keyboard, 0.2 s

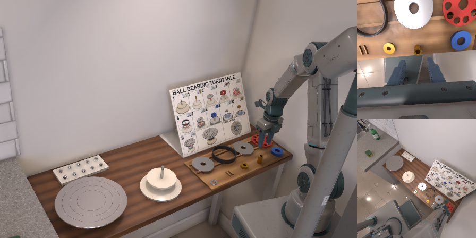R 463 937 1329, 0 100 0, 82 0 58, 42. Base. Camera 1060, 6 54 84, 99 -10 0

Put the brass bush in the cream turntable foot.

> d3 f25 w2
